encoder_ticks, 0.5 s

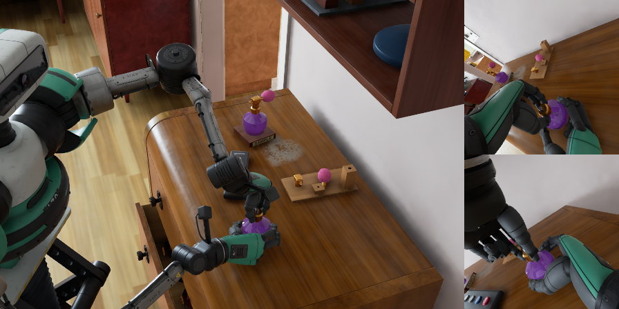R joints 38 10 -58 91 13 -29 95, 512 198 42, 5 92 -39, 100 -5 1, 65, tips 15 7 124, 24 86 125, 6 88 125, -10 43 56, -22 42 51. L joints 105 40 -107 103 67 -102 129, 511 205 83, 0 0 -100, -38 -93 0, 19, tips 15 -26 124, 24 -62 125, 6 -59 125, -10 -40 62, -21 -39 56. Torso joints 268. Base. Camera 649 -733 1020, -16 76 -63, 98 21 0
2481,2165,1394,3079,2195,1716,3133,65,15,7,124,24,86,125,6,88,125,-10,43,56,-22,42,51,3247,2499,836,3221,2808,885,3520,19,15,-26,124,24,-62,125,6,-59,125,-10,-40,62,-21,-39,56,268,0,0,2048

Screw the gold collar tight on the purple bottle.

2484,2165,1395,3083,2196,1711,3133,50,17,40,119,23,70,124,5,72,122,-10,43,56,-22,42,51,3307,2748,776,3406,2690,1326,2870,3,18,-54,114,22,-46,119,6,-45,118,-9,-41,57,-21,-40,53,265,0,0,2048
